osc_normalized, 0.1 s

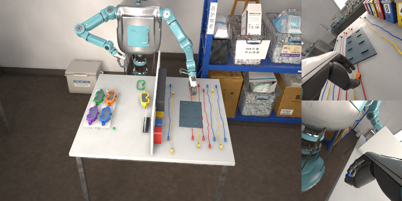R 259 -133 93, 0 0 -100, 7 100 0, 12, tips 16 33 124, 21 60 126, 4 60 125. L 559 466 46, 0 -1 -100, -95 -32 1, 30, tips 15 -24 124, 21 -70 125, 4 -69 125. Base. Camera 2602 260 1483, -80 -5 -60, -6 100 1

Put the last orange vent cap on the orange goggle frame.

[0.000, 0.000, 0.000, 0.000, 0.000, 0.000, 1.00, 0.000, 0.000, 0.000, 0.000, 0.000, 0.000, 0.000, 0.000, 0.000, 0.005, 0.001, -0.008, 0.000, -0.010, 0.012, 0.38, 0.000, 0.000, 0.000, 0.000, 0.000, 0.000, 0.000, 0.000, 0.000, 0.000, 0.000, 0.000]
